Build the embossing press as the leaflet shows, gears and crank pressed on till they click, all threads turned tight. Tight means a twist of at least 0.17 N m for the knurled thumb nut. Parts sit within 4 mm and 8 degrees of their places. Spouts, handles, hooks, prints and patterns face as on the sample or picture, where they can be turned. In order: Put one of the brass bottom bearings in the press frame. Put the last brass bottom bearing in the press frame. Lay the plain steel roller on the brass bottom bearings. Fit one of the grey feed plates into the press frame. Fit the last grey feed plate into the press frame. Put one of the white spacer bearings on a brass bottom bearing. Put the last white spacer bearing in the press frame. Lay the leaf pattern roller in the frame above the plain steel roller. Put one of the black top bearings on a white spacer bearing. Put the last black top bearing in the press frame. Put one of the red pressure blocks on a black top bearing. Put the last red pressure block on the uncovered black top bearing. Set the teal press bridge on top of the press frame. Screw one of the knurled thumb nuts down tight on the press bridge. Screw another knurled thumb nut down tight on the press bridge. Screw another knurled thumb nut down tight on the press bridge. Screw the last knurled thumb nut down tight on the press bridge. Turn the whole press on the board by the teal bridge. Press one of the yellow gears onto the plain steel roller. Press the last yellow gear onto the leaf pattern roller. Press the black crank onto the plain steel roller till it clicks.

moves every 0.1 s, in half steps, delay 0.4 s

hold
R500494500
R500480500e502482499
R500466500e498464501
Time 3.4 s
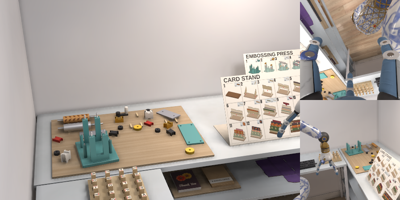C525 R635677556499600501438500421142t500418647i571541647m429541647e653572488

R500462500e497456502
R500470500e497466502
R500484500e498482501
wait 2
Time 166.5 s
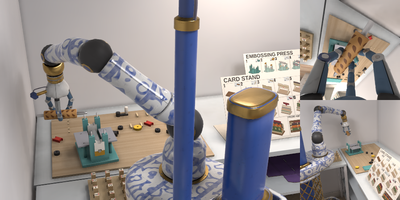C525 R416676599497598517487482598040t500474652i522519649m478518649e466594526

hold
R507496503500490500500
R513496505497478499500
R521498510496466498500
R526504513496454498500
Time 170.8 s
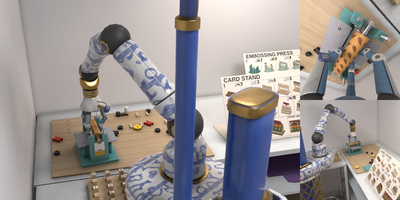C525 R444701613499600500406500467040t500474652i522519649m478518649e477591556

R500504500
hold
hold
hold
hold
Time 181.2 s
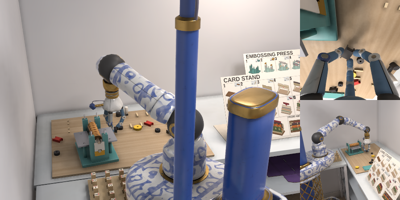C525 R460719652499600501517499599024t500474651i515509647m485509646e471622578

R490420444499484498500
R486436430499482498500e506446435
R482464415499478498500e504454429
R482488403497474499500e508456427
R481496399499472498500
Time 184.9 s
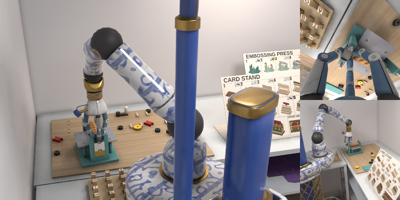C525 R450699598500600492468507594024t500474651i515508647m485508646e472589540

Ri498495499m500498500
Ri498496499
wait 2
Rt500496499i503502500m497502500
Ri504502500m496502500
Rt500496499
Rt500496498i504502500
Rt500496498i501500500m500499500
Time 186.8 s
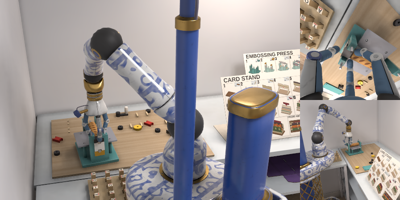C525 R450699598500600492468507594037t500462647i518511647m482510647e472589540

R501460502
R500470500
R500482500
R500492500
hold
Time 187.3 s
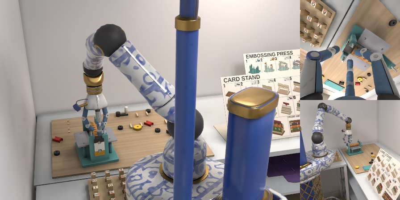C525 R450691598500600493468507594037t500462647i518511647m482510647e476586538

hold
hold
hold
hold
R510498508500492500500
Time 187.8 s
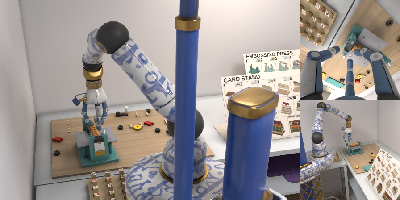C525 R450687598500600492468507594037t500463647i518511647m482510647e477584537

R521498517501484502500
R540506530501470502500
R558518542503458501500e510500532
R572526552503448501500e511502541
R580528556503442501500
R581528558503440501500
R581528558503440501500
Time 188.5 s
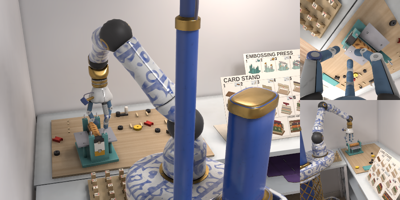C525 R457688603501600493452506588037t500463647i518511647m482510647e479583540

R583528560503440501500
R583528560503440501500
R581528558502438503500e534514559
R581528558502438503500e539516560
R581530558501440502500
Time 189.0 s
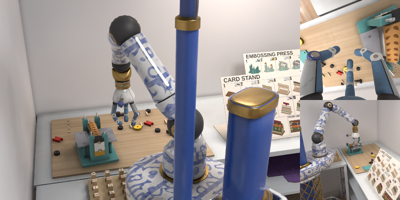C525 R479696619503600497413504550037t500463647i518511647m482510647e485584555

R581530561501440502500
R583528560502440503500
R581528558502440503500
R575526553501446502500
R563524546501452502500
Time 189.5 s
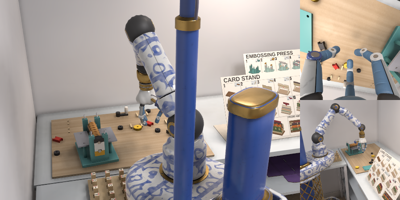C525 R502704635502600500400502494037t500463647i518511647m482510647e496588572

R540526530501468502500
R519526514501486502500e508520519
R505518504e496512508
R500508500502500499500e497504502
hold
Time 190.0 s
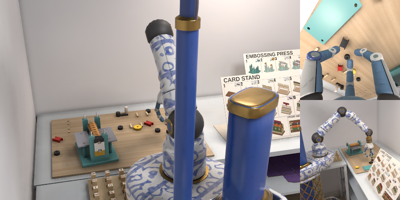C525 R521712650500600500415500447037t500463647i518511647m482510647e512595587

hold
hold
hold
hold
R500510500
R500524500
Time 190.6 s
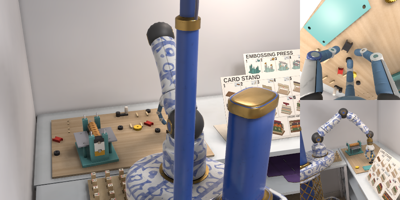C525 R522715651500600501417500444037t500463647i518511647m482510647e513598590

R500534500
R498536501
R497532499
R500526500
R500516500
hold
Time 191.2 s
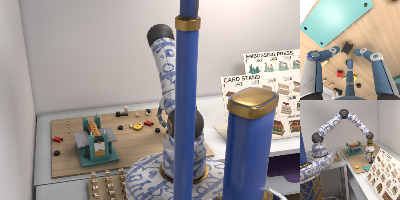C525 R523720651500600501417500444037t500463647i518511647m482510647e513601592

R500500500
hold
hold
hold
hold
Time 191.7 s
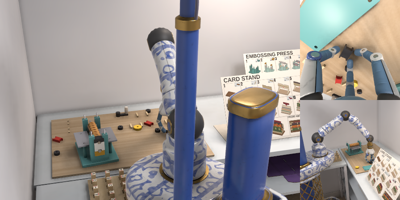C525 R522726651500600501417500444037t500463647i518511647m482510647e513604595

Rt500504502i497498500m503498500
hold
Rt500504502
Rt500505502
Rt500506501
Rt500508500
Rt500510499
Rt500510498
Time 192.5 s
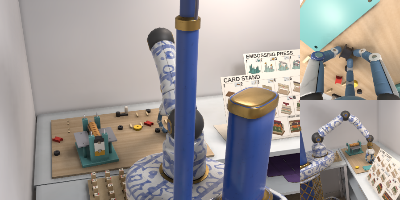C525 R522726651500600501417500444030t500467649i515509647m485509647e513604594

Rt500510498i500498500
Ri500496500m500497499
Ri500494499m500495499
Ri499492498m500492498
R500496500i498491498m501492498
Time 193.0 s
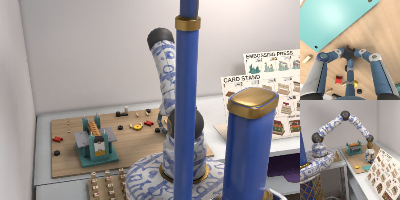C525 R522726651500600501417500444025t500475650i515511647m485511647e513604594

R499484498500498500500
R493466497500496500500
R477448494500490500500
R460436488500482500500
R449424486500476500500
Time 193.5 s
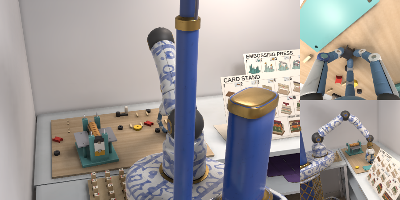C525 R522725651500600501417500444025t500474651i515509647m485509646e513604594

R443416484498474501500e480456453
R443414484498474501500
R440416483499474498500
R434422482499472498500
R428432480498468501500
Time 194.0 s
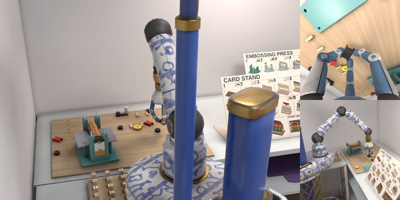C525 R513708648499600501427500432024t500474651i515509647m485509646e511594586

R416456478498462501500
R405480476500456500500
R399494473500454500500
R399498473498454501500
R399498473498454501500e464510493
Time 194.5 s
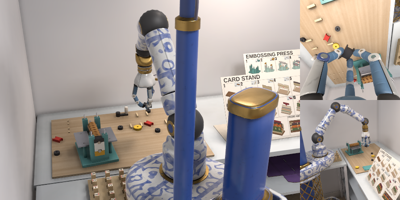C525 R494687643499600501449500414024t500474651i515508647m485509646e507584574

R399498473500456500500
R399494473501456502500
R401492473501456502500
R410492475500458500500
R419494478498464501500
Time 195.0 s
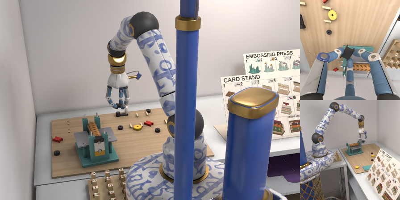C525 R466685635499600500491500400024t500474651i515508647m485509646e499585570

R447504486499476503500
R474514494501488502500
R491514497
hold
hold
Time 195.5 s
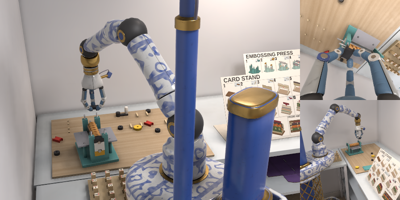C525 R442684628499600500528500404024t500474651i515508647m485509646e490589570

hold
hold
R500500500500498500500
hold
hold
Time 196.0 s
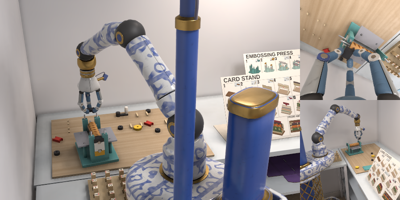C525 R440686627499600500531501405024t500474651i515508647m485509646e488591570

R501512502501500502500
R499524503504500502500
R499528503506500501500
R499528503505500504500
R501526502
R501518502
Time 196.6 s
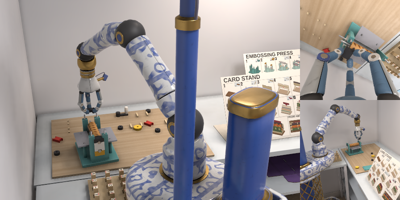C525 R440687628498600501532501405024t500474651i515508647m485509646e488591570

R500510500502500499500
hold
hold
hold
R500508500
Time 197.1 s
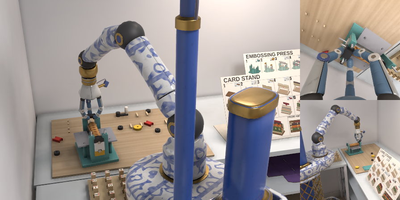C525 R440694628496600504532505405024t500474651i515508647m485509646e488592571

R500516500
R500516500
R500514500
hold
R500504500
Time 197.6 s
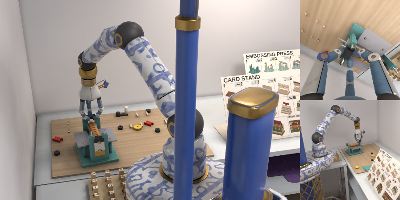C525 R440696628497600504532505405024t500474651i515508647m485509646e487593571

hold
Ri500500499m500500501
hold
hold
Rm501498500
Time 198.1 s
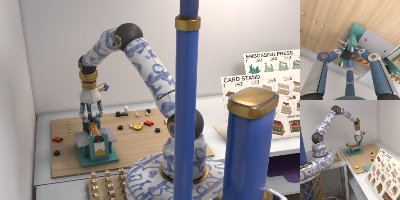C525 R440699628497600504532505405024t500474651i515508647m485508646e486594572

Rt500507498m502497499
Rm502495498
hold
hold
Rt500495499i502501500m498501500
Ri504502500m496502500
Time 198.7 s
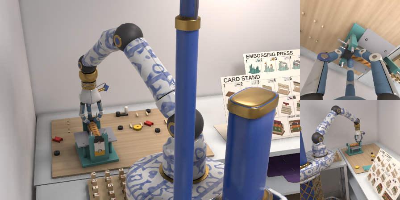C525 R439699628497600504532505405025t500475650i515511646m485510647e486594572

Rm495503501
Rt500496498
Rt500496498i500499500m499500500
Rt500496498m501499499
Rt500494499
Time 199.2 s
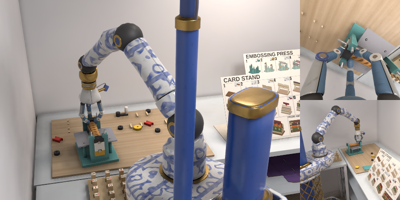C525 R440699628497600504532505405029t500471650i516511646m484510647e486594572

Rt500495499
Ri500499500m501499500
hold
hold
R500486500e497496492
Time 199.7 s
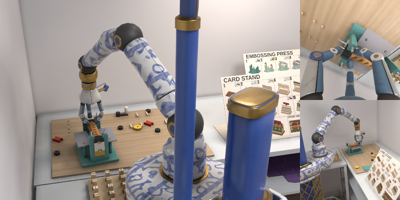C525 R440699628497600504532505405036t500465647i518511646m481511647e486594572

R500472500
R500460500
R500456500
R502460499
R499470498
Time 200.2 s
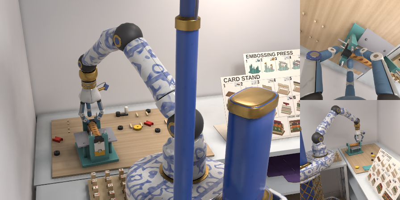C525 R440697628497600504532505405037t500462647i518510646m482511647e486594571

R500484500
R500494500
hold
R500498500
hold
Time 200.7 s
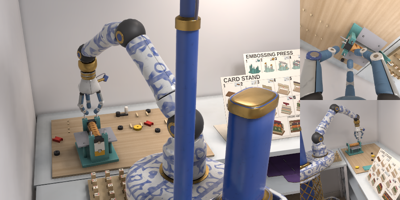C525 R440687628497600504532505405037t500462647i518510646m482511647e489590569

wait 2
R504494502500508500500
R510488508500518500500
R517488515498534501500
R526492521498548501500
R531496524499560498500
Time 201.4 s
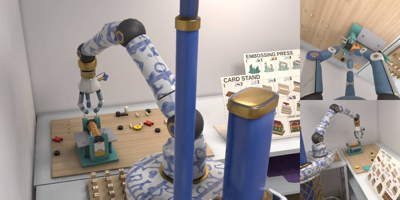C525 R440687628497600504531505405037t500462647i518510646m482511647e489590569

R533494526499564498500
R533494526500566500500
R535494527500568500500e494506502
R535496527499566498500e492508503
R534496528499566498500e496510508
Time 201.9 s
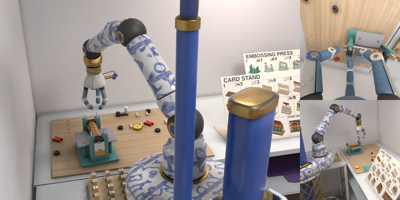C525 R446684633499600504489504401037t500462647i518510646m482511647e489590569

R534496528500566500500e497510509
R535496527500566500500e497510509
R535498527500566500500e498512511
R535498527500566500500e499512513
R535498527500566500500e500512514
